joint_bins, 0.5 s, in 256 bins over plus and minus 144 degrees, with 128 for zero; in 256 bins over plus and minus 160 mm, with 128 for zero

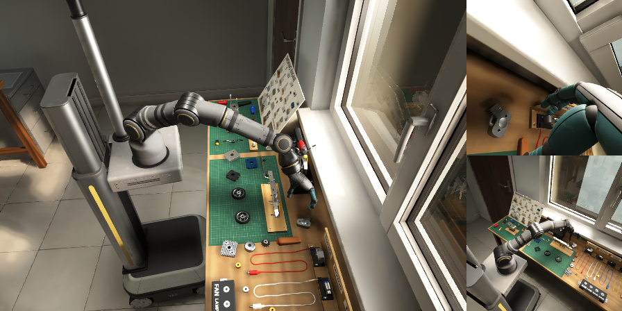R joints 38 55 18 63 123 -42 -134, 568 -346 119, -18 -17 -97, 69 -72 -1, 70, tips 13 -2 105, 20 81 105, 5 80 105. Torso joints 526. Base. Camera 256 -1003 998, 10 72 -68, 98 -18 -5

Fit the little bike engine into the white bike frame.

125 138 126 119 122 131 122 222 128 128 128 128 128 128 128 128 128 128 128 128 128
